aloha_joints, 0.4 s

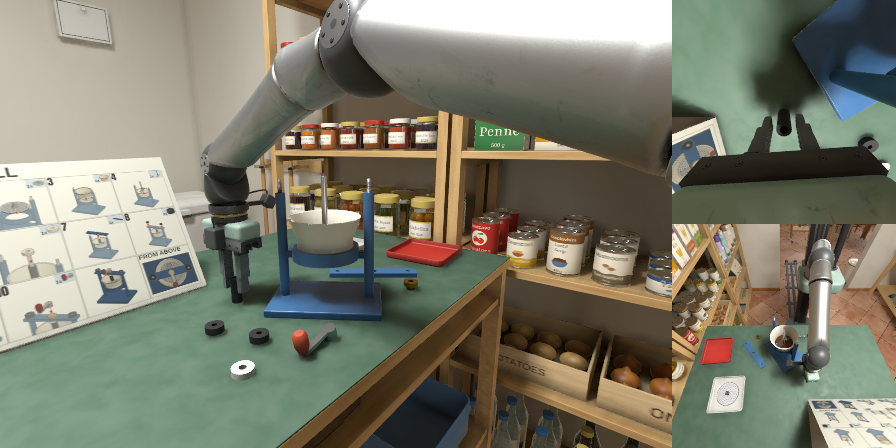R joints 17 67 15 50 -15 65 -98, 728 -136 37, -1 0 -100, -100 -6 1, 33. Torso joints 578. Base. Camera 166 212 292, 65 -73 -22, -75 -66 -2
[0.298, 1.169, 0.254, 0.876, -0.263, 1.126, -1.715, 0.30, 0.578, 0.000, 0.000, 0.000]

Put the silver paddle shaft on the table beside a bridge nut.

[0.299, 1.159, 0.255, 0.879, -0.262, 1.134, -1.715, 0.35, 0.578, 0.000, 0.000, 0.000]
